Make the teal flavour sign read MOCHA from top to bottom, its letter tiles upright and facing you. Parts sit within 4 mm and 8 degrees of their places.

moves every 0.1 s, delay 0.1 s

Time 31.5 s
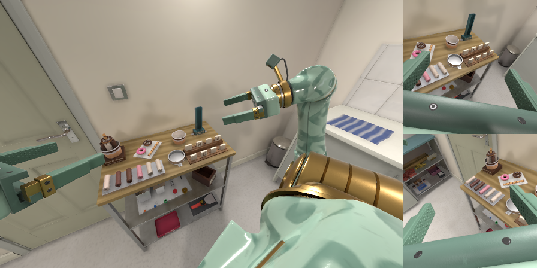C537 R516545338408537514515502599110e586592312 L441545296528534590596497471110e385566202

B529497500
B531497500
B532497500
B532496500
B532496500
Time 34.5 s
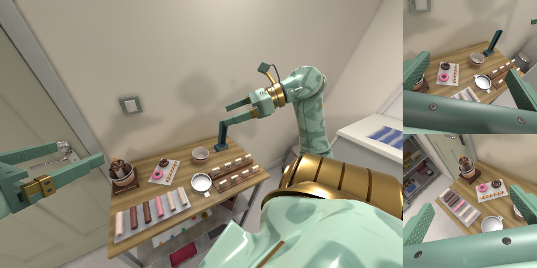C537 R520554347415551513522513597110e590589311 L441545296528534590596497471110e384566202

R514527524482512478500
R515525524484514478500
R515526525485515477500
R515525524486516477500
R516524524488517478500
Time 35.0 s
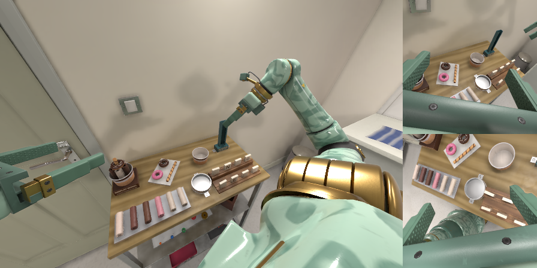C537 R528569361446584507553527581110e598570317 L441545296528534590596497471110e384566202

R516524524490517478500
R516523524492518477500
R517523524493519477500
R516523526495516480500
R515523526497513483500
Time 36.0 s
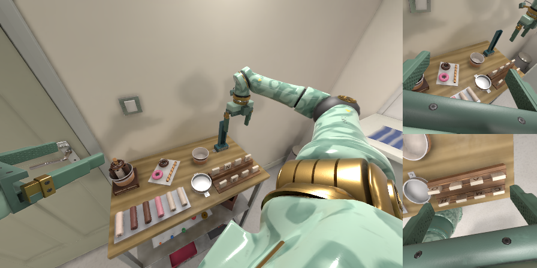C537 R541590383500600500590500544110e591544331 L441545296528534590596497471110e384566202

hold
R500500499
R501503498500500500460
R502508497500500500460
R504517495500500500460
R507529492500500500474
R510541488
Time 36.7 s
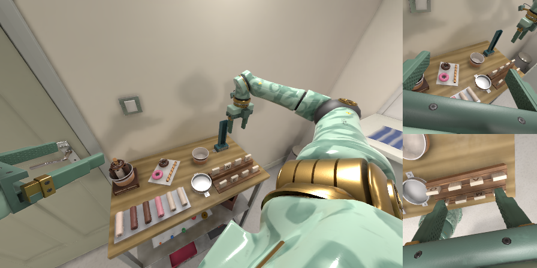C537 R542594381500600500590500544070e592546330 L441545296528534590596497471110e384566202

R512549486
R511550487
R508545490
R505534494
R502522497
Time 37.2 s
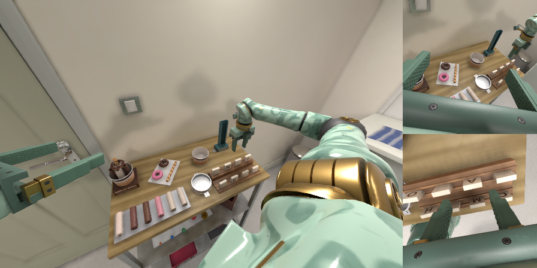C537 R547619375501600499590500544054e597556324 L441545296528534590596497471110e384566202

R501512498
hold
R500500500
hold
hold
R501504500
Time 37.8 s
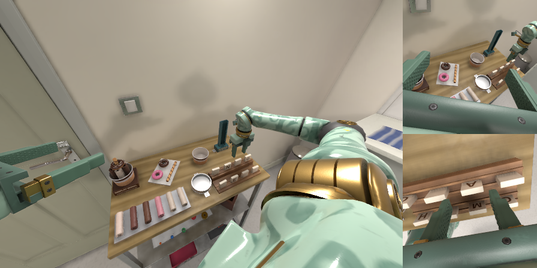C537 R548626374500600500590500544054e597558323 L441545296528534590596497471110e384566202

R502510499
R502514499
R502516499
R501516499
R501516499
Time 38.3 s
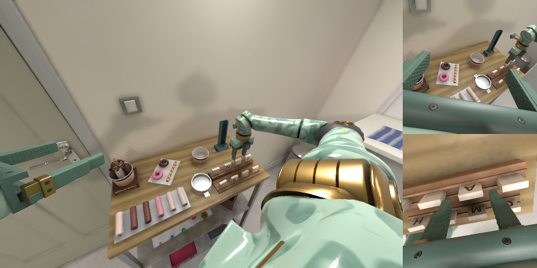C537 R549632374501600500590500544054e597559324 L441545296528534590596497471110e384566202

R501514500
R500510500500500501460
R500505500500500501460
R500502499501500500460
R500501499501500500490
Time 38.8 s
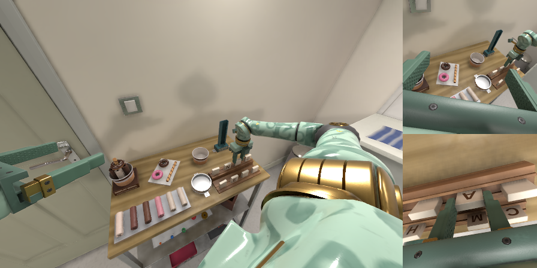C537 R549638374500600500590500544038e596560324 L441545296528534590596497471110e384566202

R500500499500500500490
R501494500499500500490
R500486500
R498473503500504500500
R497462507500511500500
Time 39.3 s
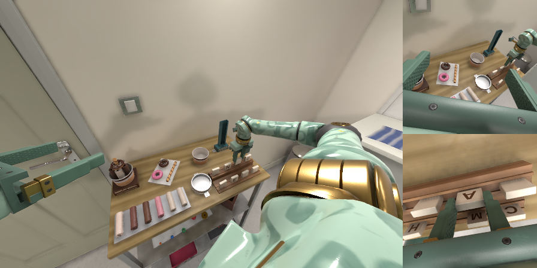C537 R549635374500600500590500544038e596559324 L441545296528534590596497471110e384566202

R495461513500527499500
R493465516500542499500
R492469517501549500500
R493473516501552500500
R494475516500553500500
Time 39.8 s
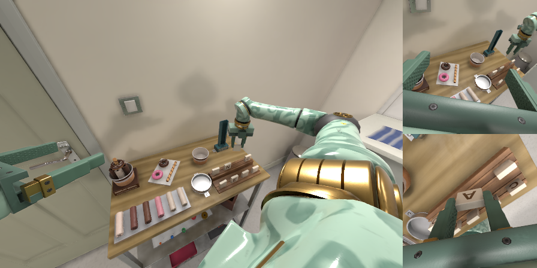C537 R546616381500600500599500487038e594553328 L441545296528534590596497471110e384566202

R494475516500552500500
R494474516501552500500
R494475516501552500500
R493475516501553500500
R493475517501552500500
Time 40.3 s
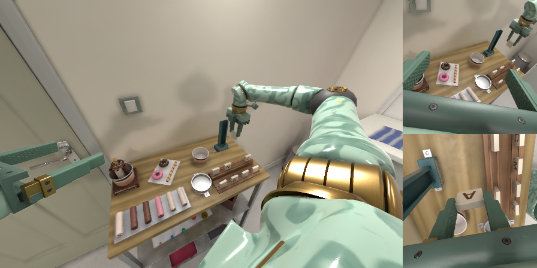C537 R542602390500600500542500409038e587537334 L441545296528534590596497471110e384566202

R492476518501552501500e482484509
R492478519501553501500
R492480520501552500500
R491482524501551500500
R488488529501545500500
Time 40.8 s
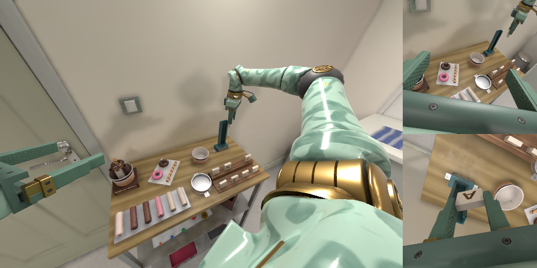C537 R537590401500600500445500416038e575526339 L441545296528534590596497471110e384567202

R487495531501535500500
R489501525501521500500
R494505514501508500500
R498504506
hold
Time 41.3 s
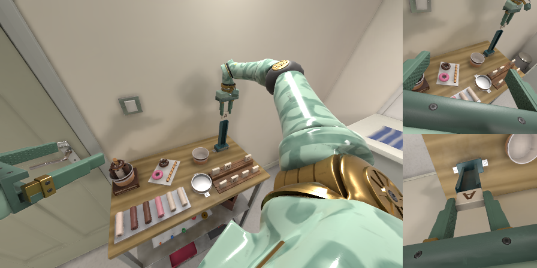C537 R532588414500600500410500457038e556525346 L441545296528534590596497471110e384566202

hold
hold
R501500499
hold
R501502500
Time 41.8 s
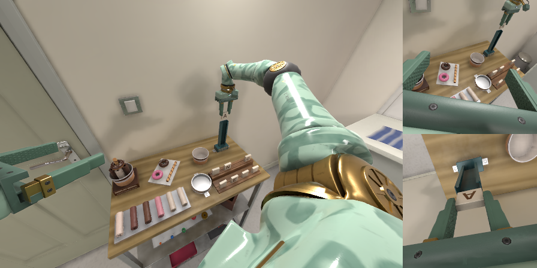C537 R531589414500600500410500457038e555526346 L441545296528534590596497471110e384567202

R501507501
R500512502
R500513502
R500513501
R500512500
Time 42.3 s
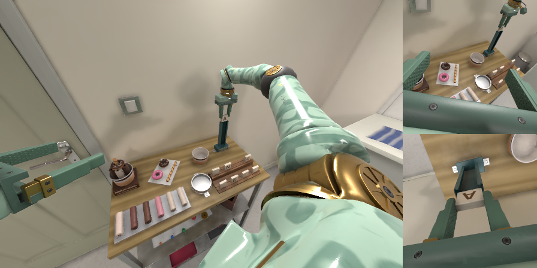C537 R531594415500600500410500457038e554528347 L441545296528534590596497471110e384567202

R500512500
R500511500
R500507500
R500503500
hold
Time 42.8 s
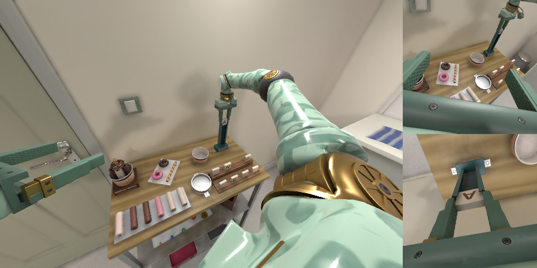C537 R531600415500600500410500457038e553531348 L441545296528534590596497471110e384567202

hold
R500500500500500500516
hold
hold
hold
R500496498
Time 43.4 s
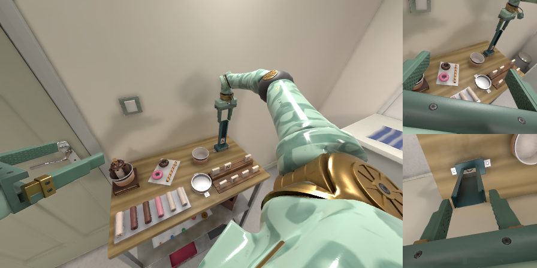C537 R531600415500600500410500457054e553531348 L441545296528534590596497471110e384567202

R500490497
R500489487500494500500
R498492471500484500500
R497500460499471500500
R496508457499458500500
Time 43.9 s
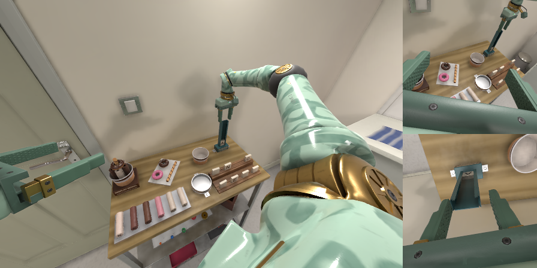C537 R531596409500600501415501447054e562526345 L441545296528534590596497471110e384567202

R496515461499450500500
R496518464499447500500
R497519465498447500500
R497519466498448500500e518515493
R497519467499447500500
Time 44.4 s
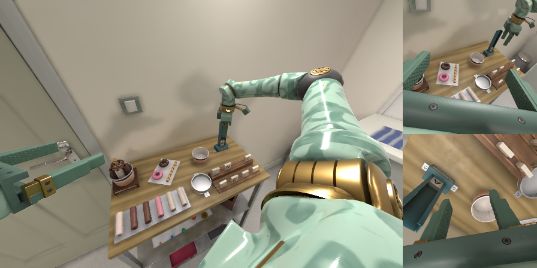C537 R529604388500600500490500400054e578529338 L441545296528534590596497471110e384567202

R497519468500448500500
R497520468499448500500
R497520467499447499500
R497519467500448500500
R497520467499448500500e512522491
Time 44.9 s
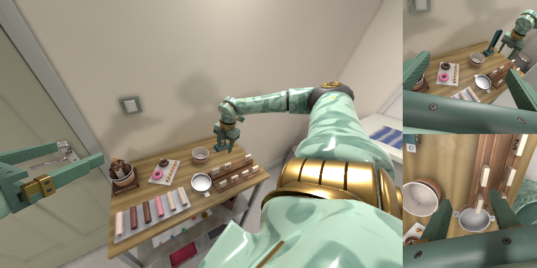C537 R527615370500600500580500440054e586537335 L441545296528534590596497471110e384566202

R497520467499448500500e509522493
R497520467499448500500
R497523466500454500500
R498527466500464500500e491486506
R498526474500478500500e482478513 Le500500501
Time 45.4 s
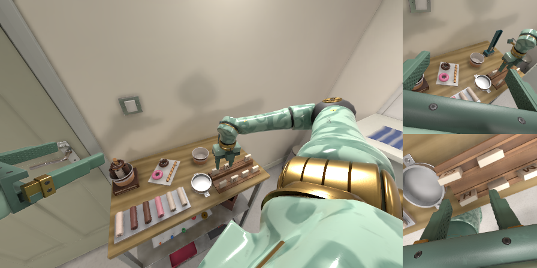C537 R526627352500600500595500532054e590545332 L441545296528534590596497471110e384566202

R498520486499491500500e482484513
R499512494e487493509
hold
R500500500
hold
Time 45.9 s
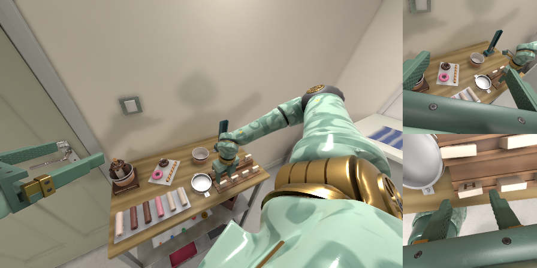C537 R525636344500600500586500551054e583538337 L441545296528534590596497471110e384567202

hold
R500504500
R501510500
R501515500
R500517500
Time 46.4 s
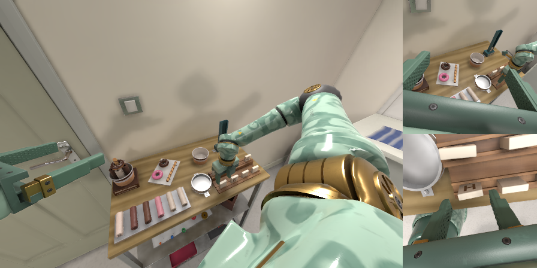C537 R525639344500600500586500550054e581538338 L441545296528534590596497471110e384567202

R500515500
R500510499500500500460e490499505
R500504500500500500460e494498503
R501501500500501500460e499499501
hold
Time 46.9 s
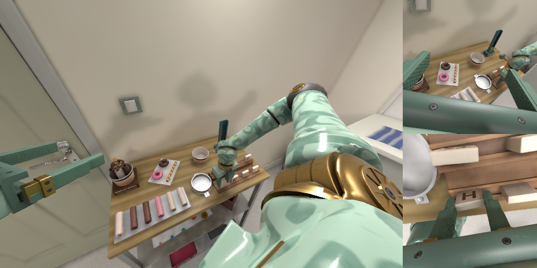C537 R525645345500600500586500550038e575538342 L441545296528534590596497471110e384566203

R501500500
R501494499
R500485501
R501472508501503500500
R502462515501509500500
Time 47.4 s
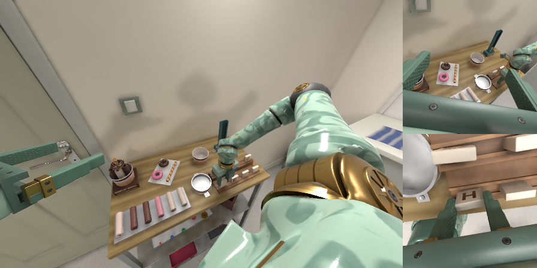C537 R525642345500600500587500550038e577537340 L441545296528534590596497471110e384567202

R503460524500525500500
R503463534499542500500
R504468536500550499500
R504472534500554499500
R504473532501555500500
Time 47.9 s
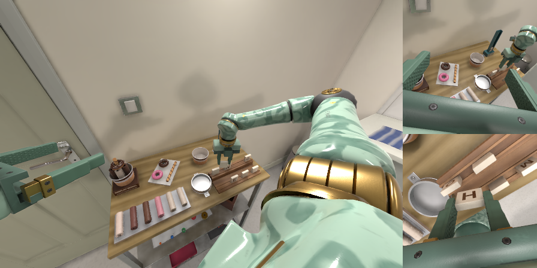C537 R526622359500600500600500495038e588539333 L441545296528534590596497471110e384567202

R504473532501554500500
R503474533500554500500
R503474532500554500500
R503474532501555500500
R503473532501555500500
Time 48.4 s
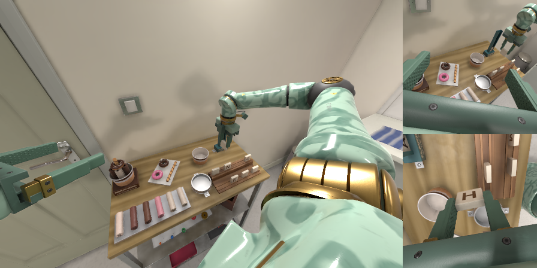C537 R528608377500600499545500411038e584532336 L441545296528534590596497471110e384567202

R503473533501555500500
R503475533501554500500
R504477535501554499500
R504479538501553500500e471492511
R505484542501544500500e464499514
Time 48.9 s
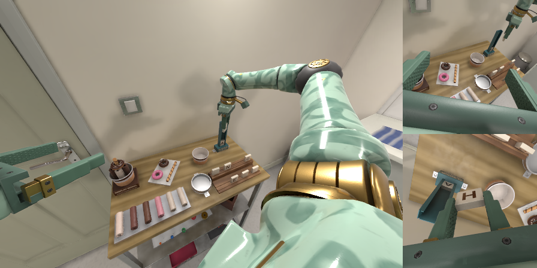C537 R530594396500600500444500417038e572523340 L441545296528534590596497471110e384567202

R505492543501532500500
R503499533501518500500
R502505520501507499500
R502505509
hold
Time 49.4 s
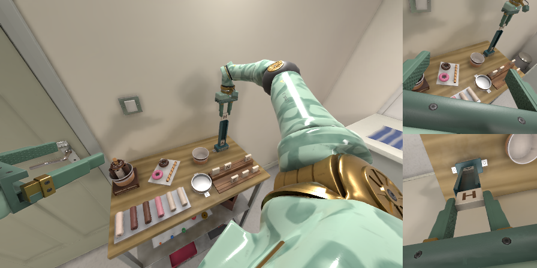C537 R531591415500600499410500457038e553526346 L441545296528534590596497471110e384566202

hold
hold
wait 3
R501499499
hold
hold
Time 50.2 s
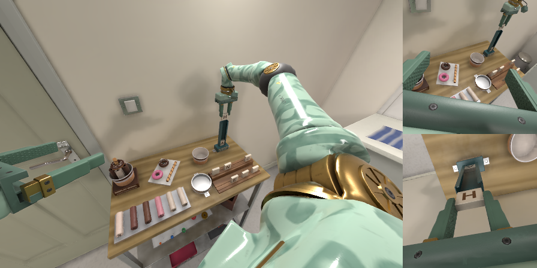C537 R532591415500600500410500457038e552526347 L441545296528534590596497471110e384566202

R501502499
R501506499
R501509499
R501510499
R500510500
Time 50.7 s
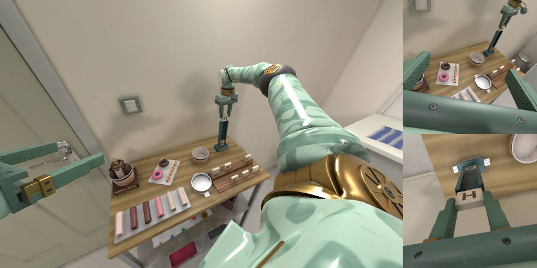C537 R532594415500600500410500457038e553527347 L441545296528534590596497471110e384566202

R500510500
R500509500
R500508499
hold
hold
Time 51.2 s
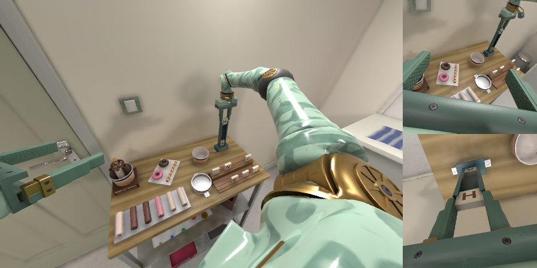C537 R532599415500600500410500457038e553530347 L441545296528534590596497471110e384566202

hold
hold
R500500500500500500516
hold
hold
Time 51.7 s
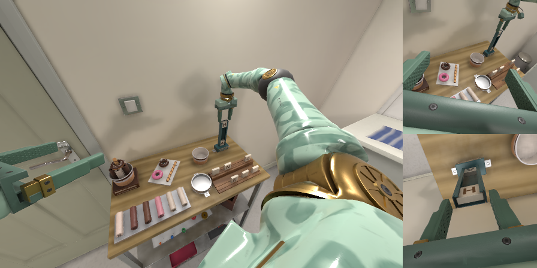C537 R532600415500600500410500457054e553530347 L441545296528534590596497471110e384566202

hold
R501498499
R502493498
R504489496500499500500
R513490485500490500500
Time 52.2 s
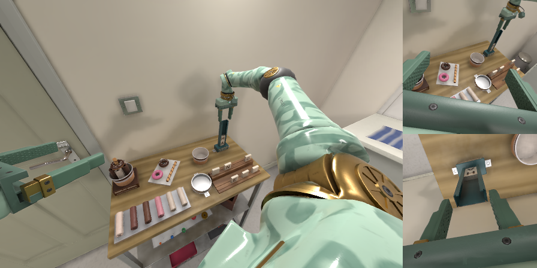C537 R532598415500600500410500456054e554529347 L441545296528534590596497471110e384566202

R522495473499479500500
R524504470499465501500e549501484
R523512472499454500500e545512484
R520516474499450499500
R519518475499448499500
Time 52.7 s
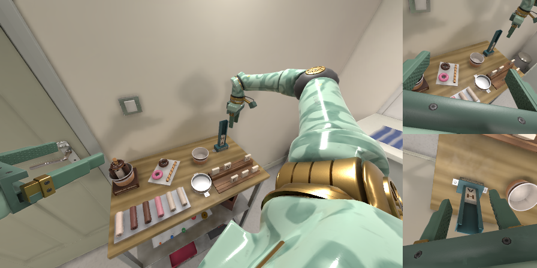C537 R543599402500600501451500413054e575528340 L441545296528534590596497471110e384567202

R519519477499449500500
R517520477498449500500e529552482
R515521478499449500500e523562481
R516521478499449499500e519550477
R519520478500450499500e517532477
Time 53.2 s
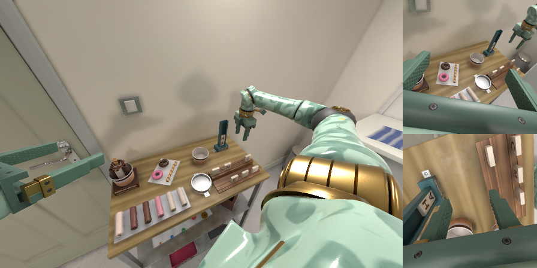C537 R553610389499600500546500411054e592551330 L441545296528534590596497471110e384567202

R519519478500449500500
R519520478499449499500
R518521478499449499500
R518521478499449500500
R518522477499450500500
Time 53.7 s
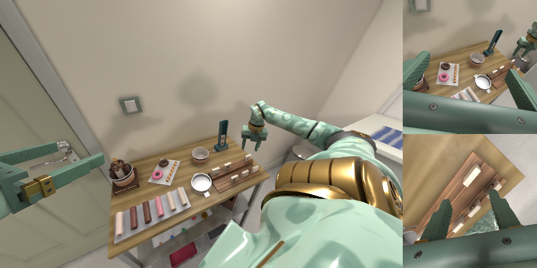C537 R563622377500600500599500488054e601562317 L441545296528534590596497471110e384567202

R518526477500459500500e512511476
R517528480500471500500e509512478
R511523486500483500500e505508486
R505515494e501506494
R501508498
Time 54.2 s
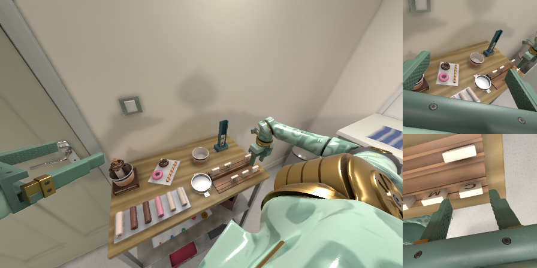C537 R571635367500600500589500545054e607567306 L441545296528534590596497471110e384567203

hold
hold
hold
R501504499
R501510499
R501514499
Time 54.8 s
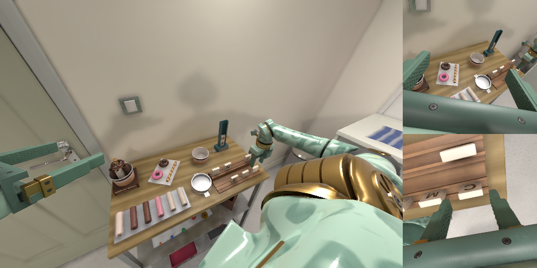C537 R571637367500600500590500544054e606568305 L441545296528534590596497471110e384567203

R501516500
R501514500
R500510500500500500460
R500505499500500500460
R500501500500500500460
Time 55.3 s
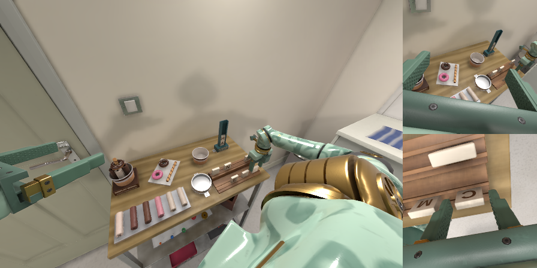C537 R572645367500600500590500544040e605571306 L441545296528534590596497471110e384567202

hold
R500500499
R500494499
R499485500500501500500
R496471505500504500500
